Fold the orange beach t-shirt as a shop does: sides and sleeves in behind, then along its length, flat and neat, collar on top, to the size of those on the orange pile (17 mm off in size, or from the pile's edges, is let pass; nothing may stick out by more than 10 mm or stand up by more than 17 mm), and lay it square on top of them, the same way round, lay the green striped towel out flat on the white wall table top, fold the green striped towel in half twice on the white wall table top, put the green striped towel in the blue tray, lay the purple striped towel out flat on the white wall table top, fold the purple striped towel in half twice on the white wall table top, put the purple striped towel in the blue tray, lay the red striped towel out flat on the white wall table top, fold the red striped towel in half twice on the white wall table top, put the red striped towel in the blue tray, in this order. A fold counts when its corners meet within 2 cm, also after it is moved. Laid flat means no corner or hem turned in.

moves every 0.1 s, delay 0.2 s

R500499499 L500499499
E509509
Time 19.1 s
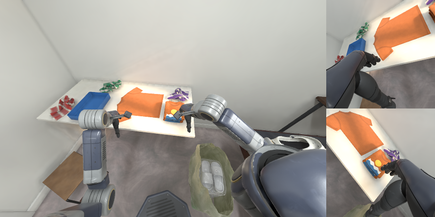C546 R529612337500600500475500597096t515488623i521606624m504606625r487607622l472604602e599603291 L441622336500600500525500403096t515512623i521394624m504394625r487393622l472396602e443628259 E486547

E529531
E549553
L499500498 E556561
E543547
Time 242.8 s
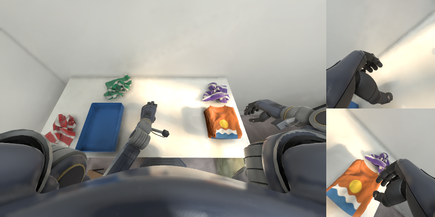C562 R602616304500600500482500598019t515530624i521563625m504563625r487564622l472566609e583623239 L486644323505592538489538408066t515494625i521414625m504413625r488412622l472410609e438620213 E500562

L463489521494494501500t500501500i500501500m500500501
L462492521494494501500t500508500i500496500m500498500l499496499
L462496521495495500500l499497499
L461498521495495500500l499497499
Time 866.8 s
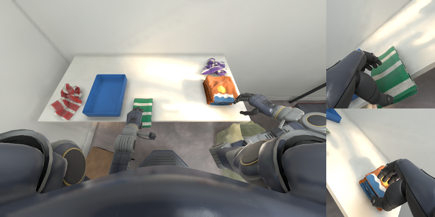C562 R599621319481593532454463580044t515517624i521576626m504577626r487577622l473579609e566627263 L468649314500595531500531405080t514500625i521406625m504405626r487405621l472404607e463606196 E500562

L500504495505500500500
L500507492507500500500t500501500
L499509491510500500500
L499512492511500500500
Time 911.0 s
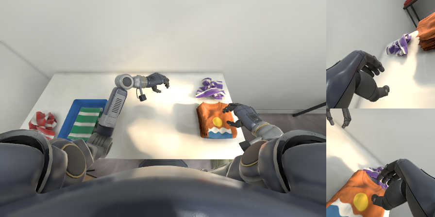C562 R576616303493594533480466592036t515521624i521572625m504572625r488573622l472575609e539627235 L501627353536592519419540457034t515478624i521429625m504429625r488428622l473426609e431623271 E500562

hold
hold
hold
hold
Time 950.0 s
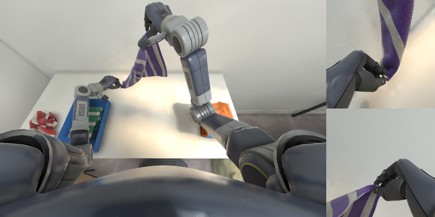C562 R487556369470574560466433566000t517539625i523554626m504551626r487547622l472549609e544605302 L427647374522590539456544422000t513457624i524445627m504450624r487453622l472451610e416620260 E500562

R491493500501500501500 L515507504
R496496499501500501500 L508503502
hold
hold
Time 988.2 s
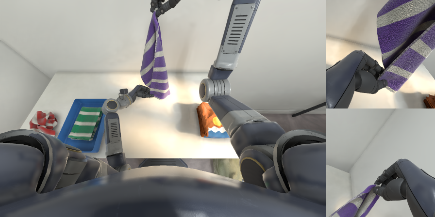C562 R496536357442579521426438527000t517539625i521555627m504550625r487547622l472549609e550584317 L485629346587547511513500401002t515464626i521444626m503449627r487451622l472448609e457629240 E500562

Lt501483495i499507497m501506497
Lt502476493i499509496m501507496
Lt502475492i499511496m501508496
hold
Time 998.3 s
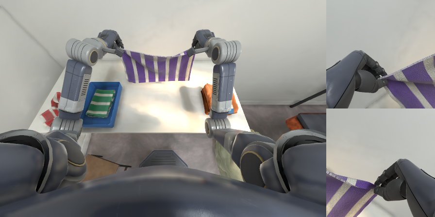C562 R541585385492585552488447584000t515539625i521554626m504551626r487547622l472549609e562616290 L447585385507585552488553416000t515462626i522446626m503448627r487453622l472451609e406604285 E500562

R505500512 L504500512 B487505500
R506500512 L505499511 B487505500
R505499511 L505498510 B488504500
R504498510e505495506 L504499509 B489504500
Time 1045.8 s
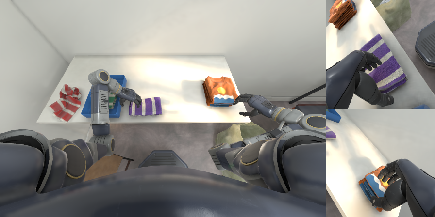C562 R598621318481593532454463580044t515517625i521576625m504576626r487577622l472579609e565627262 L452645336486599499401486495080t515501624i521405625m504406625r487405621l472406607e434624272 E500562

L516500504501499495500
L516502503500499495500
L516504504500499495500
L516505504501500496500
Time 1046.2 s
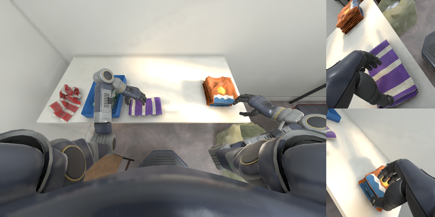C562 R598621318481593532454463580044t515517625i521576625m504576626r487577622l472579609e565627262 L460644338493600500400493494080t515501624i521405625m504406625r487405621l472406607e435624273 E500562

L515505503501500497500
L514506502500499497500
L510506501500499497500
L507504501
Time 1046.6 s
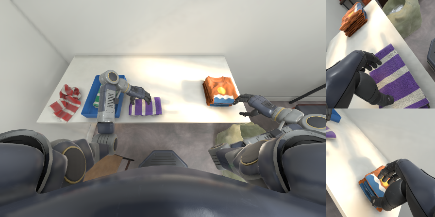C562 R598621318481593532454463580044t515517625i521576625m504576626r487577622l472579609e565627262 L467647340498600500400498493080t515501624i521405625m504406625r487405621l472406607e437624273 E500562

hold
L501500500
hold
hold
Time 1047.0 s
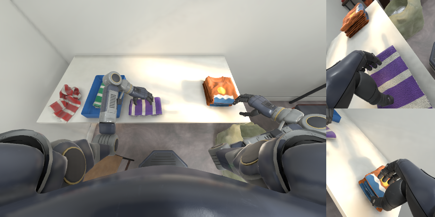C562 R598621318481593532454463580044t515517625i521576625m504576626r487577622l472579609e565627262 L470649341500600500400500492080t515501624i521405625m504406625r487405621l472406607e438625273 E500562

L500502499
L500504499
L500508499
L500510499
L501512499
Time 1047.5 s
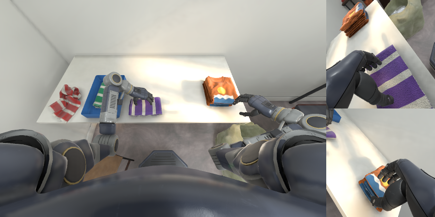C562 R598621318481593532454463580044t515517625i521576625m504576626r487577622l472579609e565627262 L470650341501600500400501492080t515501624i521405625m504406625r487405621l472406607e438625272 E500562

L501513499
L501512499
L501510500
L501508499
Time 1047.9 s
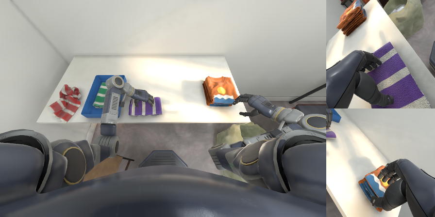C562 R598621318481593532454463580044t515517625i521576625m504576626r487577622l472579609e565627262 L470656341500600500400500492080t515501624i521405625m504406625r487405621l472406607e438625271 E500562

L500506499
L500503499
hold
hold
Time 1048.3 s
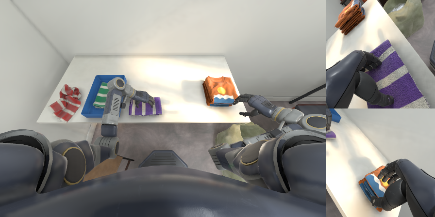C562 R598621318481593532454463580044t515517625i521576625m504576626r487577622l472579609e565627262 L471659341501600500400501492080t515501624i521406626m504406625r487405621l472406607e439626270 E500562

L500501499500499500500
L499501499500497500500m500499500
L499501498500494500500
L499501498500492500500
L498501498500490500500
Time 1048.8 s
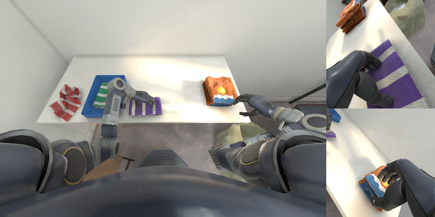C562 R598621318481593532454463580044t515517625i521576625m504576626r487577622l472579609e565627262 L471658341501600500401501490080t514501624i521406626m504406625r487405621l472406607e439626269 E500562

L497501498500489500500
L498501498500489500500t502500500
L498501498500489500500
L498501498500489500500i499501499
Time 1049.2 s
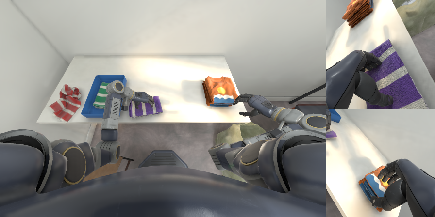C562 R598621318481593532454463580044t515517625i521576625m504576626r487577622l472579609e565627262 L470658341501600501403501475080t514500624i521405625m504405625r487405621l472406607e440627265 E500562

L497501497500489500500
L497501497500489501500
L498501497500489500500t502501500
L498501498500489500500i500501501
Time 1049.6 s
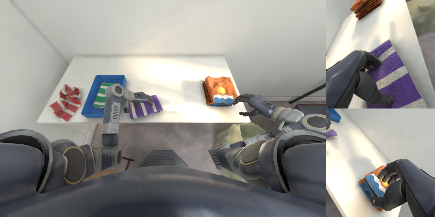C562 R598621318481593532454463580044t515517625i521576625m504576626r487577622l472579609e565627262 L470658340501600501408501461080t514500624i521406625m504405625r487405621l472406607e442628260 E500562

L497501498499489500500
L498501498499489500500t502501500m500501500
L498501497500489500500t502501500
L498501497500489500500
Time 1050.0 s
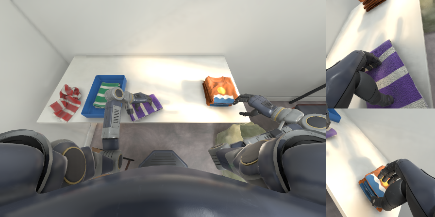C562 R598621318481593532454463580044t515517625i521576625m504576626r487577622l472579609e565627262 L469658340501600501416501446080t515500624i521406625m504405625r487405621l472406607e444629256 E500562

L498501497500490500500t502501500
L498501498500490500500
L497502498500489501500
L497501498500489500500i501500500
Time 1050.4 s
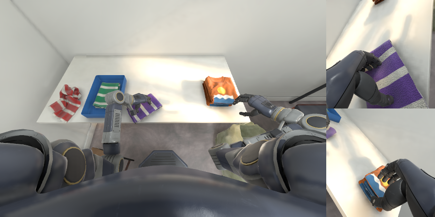C562 R598621318481593532454463580044t515517625i521576625m504576626r487577622l472579609e565627262 L469658339501600501425501434080t515501624i521406625m504406625r487405621l472406607e446629252 E500562

L498501497500489500500m499500501
L498501497499489500500
L498501497499489500500
L498501498500489500500m499501500
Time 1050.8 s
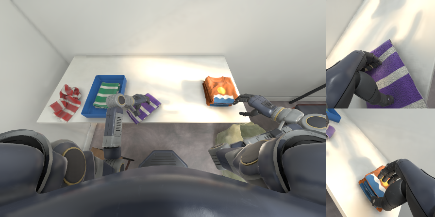C562 R598621318481593532454463580044t515517625i521576625m504576626r487577622l472579609e565627262 L468658339501600501436501423080t515501624i521406625m504405625r487405621l472406607e447630247 E500562

L498501497500489500500
L498501497500489500500i499500500
L498501497500489500500
L498502498500489500500
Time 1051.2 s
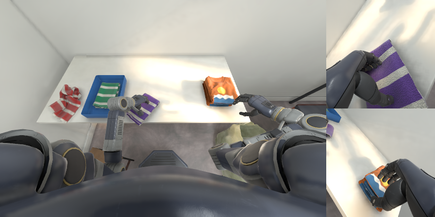C562 R598621318481593532454463580044t515517625i521576625m504576626r487577622l472579609e565627262 L467658338501600501449501414080t515501624i521406625m504406626r487405621l472406607e448629244 E500562

L498502498499489500500
L498501497499489500500
L498501497500489500500
L498501497500489500500i500499501
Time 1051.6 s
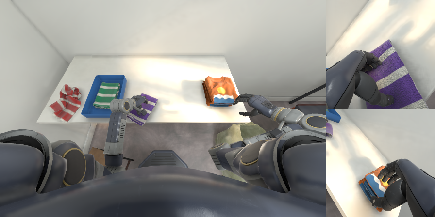C562 R598621318481593532454463580044t515517625i521576625m504576626r487577622l472579609e565627262 L467658338500600501463501407080t515501624i521406625m504406626r487405621l472406607e449629241 E500562

L498501497500489500500
L497501497499489500500t501501500
L497501498499489500500i500500499
L498502498500489500500m500500499
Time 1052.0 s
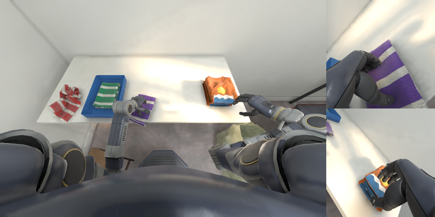C562 R598621318481593532454463580044t515517625i521576625m504576626r487577622l472579609e565627262 L466658337500600502478502402080t515501624i521405626m504406626r487405621l472406607e449629238 E500562

L498502497500490500500
L498501497500490500500
L498501497500491500500i501500500
L498501498499493500500m500500501
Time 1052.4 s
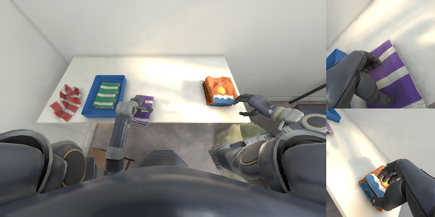C562 R598621318481593532454463580044t515517625i521576625m504576626r487577622l472579609e565627262 L466658337500600502493502400080t515501624i521405625m504406625r487405621l472406607e449629237 E500562

L499501498499495500500
L499501498500497500500m500500501
Lt500501500
Li499500500
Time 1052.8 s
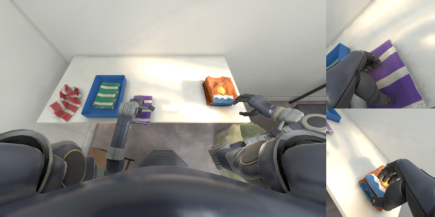C562 R598621318481593532454463580044t515517625i521576625m504576626r487577622l472579609e565627262 L465658337500600501502501400080t515501624i522405625m504406625r487405621l472406607e449629236 E500562

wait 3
Lt501500500i500501500e504500500
hold
Lt501506500i500495500m500495499r500495500l500495498
L500497498t500507500i500494500m500493499
